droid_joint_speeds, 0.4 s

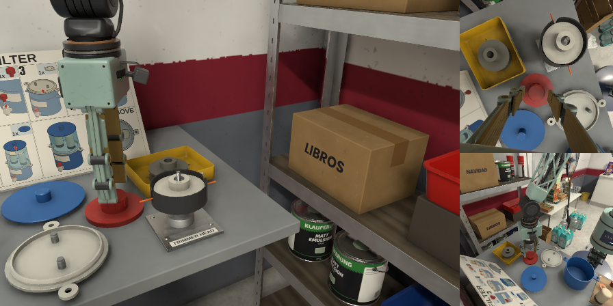R joints 31 48 103 -1 30 -91, 697 -403 69, -1 -1 -100, -88 48 1, 66. Torso joints 147. Camera 46 -275 423, 78 -47 -42, -51 -86 1

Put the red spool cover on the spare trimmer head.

[0.00, 0.02, 0.00, 0.00, -0.01, 0.00, 0.62, 0.000]
